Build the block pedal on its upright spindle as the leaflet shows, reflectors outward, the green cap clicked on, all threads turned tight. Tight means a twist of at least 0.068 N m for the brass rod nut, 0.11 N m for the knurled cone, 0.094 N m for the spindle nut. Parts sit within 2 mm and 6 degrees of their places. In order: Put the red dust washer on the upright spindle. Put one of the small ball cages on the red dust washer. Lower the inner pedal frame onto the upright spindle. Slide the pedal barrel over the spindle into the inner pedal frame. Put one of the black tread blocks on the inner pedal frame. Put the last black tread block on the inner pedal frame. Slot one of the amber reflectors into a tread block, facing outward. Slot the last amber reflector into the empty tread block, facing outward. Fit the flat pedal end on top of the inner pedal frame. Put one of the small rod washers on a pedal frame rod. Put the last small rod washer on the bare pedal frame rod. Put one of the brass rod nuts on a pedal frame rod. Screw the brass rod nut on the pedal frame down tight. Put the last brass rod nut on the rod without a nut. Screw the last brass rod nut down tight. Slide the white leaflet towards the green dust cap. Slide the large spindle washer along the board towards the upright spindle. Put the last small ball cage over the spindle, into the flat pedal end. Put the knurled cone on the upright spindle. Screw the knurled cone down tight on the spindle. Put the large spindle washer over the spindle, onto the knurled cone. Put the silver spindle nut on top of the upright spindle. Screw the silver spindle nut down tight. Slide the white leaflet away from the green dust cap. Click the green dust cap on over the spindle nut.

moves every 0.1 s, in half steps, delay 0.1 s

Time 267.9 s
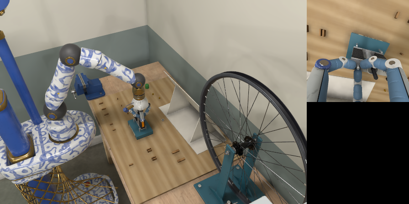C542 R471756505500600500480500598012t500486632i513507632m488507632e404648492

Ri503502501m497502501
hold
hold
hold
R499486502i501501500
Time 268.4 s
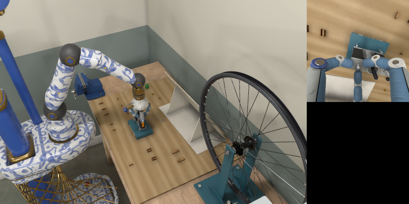C542 R471756505500600500480500598022t500481632i517509632m484510632e404648491

R498466504
R490448519500498500500i500501500
R479440545i499500500
R476452571500498500500
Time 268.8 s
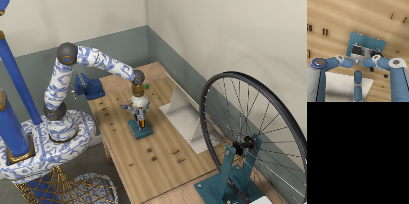C542 R469748508501600500479500598023t500481632i517510632m483510633e399646493

R481474592499496502500
R498498598
R516518599502496501500
R526530597
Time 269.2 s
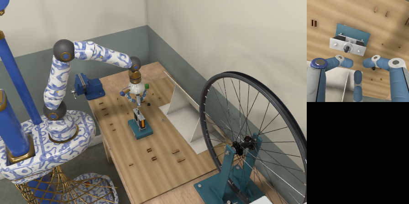C542 R467744527500600499477501597023t500481632i517510632m483510633e401647498

R530532597500498500500
R530532597500496500500
R530534597501496498500
R531534595
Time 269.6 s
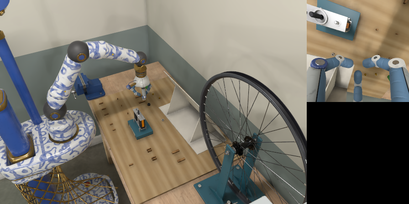C542 R472750545499600499475501597023t500481632i517510632m483510633e410653505

R531534595501498498500
R535540593501496498500
R541548585
R546560567503496499500
